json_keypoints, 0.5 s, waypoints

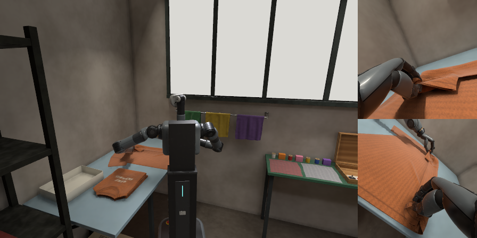R 467 45 829, 0 0 -100, 33 94 0, 0, tips 17 43 122, 25 59 125, 6 56 123, -13 53 121. L 567 492 840, 60 -24 -76, -80 -12 -59, 2, tips 17 -42 121, 25 -60 124, 6 -60 124, -13 -57 121. Base. Camera -1417 60 1680, 97 -3 -26, -3 -100 -1
{"right": {"points": [467.5, 45.5, 949.3, 464.1, 35.9, 829.3, 470.8, 54.7, 829.3], "thumb": [17.2, 43.1, 121.6], "index": [24.5, 58.6, 124.5], "middle": [5.6, 56.1, 123.1], "ring": [-13.1, 53.1, 120.8]}, "left": {"points": [494.8, 520.8, 932.0, 557.9, 490.7, 833.9, 575.4, 493.3, 846.8], "thumb": [17.4, -41.6, 120.8], "index": [24.7, -59.7, 123.9], "middle": [5.6, -60.4, 124.1], "ring": [-13.4, -56.8, 121.4]}, "base": [0.0, 0.0, 0.000]}

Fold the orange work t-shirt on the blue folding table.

{"right": {"points": [467.4, 45.4, 947.1, 463.8, 35.6, 827.1, 470.5, 54.5, 827.1], "thumb": [18.4, 51.8, 118.3], "index": [23.6, 49.8, 121.4], "middle": [5.6, 55.4, 123.0], "ring": [-13.2, 53.5, 120.8]}, "left": {"points": [494.0, 521.6, 930.7, 558.0, 491.8, 833.1, 573.9, 494.1, 844.9], "thumb": [18.4, -48.1, 118.7], "index": [23.7, -52.8, 121.6], "middle": [5.6, -57.2, 122.8], "ring": [-13.6, -57.0, 121.2]}}
